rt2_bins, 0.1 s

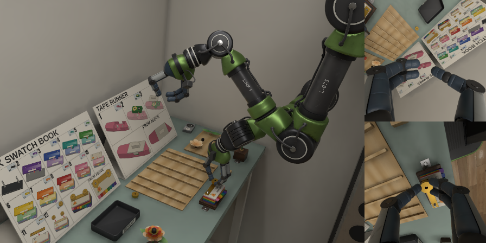R 382 95 881, -1 1 -100, -96 27 1, 14, tips 0 -16 145, 12 15 146, -12 16 146. L 536 260 1225, 42 3 -91, 64 70 32, 20, tips 0 19 129, 12 -18 131, -12 -18 131. Base. Camera 52 1158 1675, 37 -81 -46, -88 -46 9

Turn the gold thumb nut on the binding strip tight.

0 128 128 128 127 128 90 254 128 128 128 128 128 128 128 128 128 128 128 128 128 128 128 215 128 128 128 128 128 128 128 128 128 128 128 128
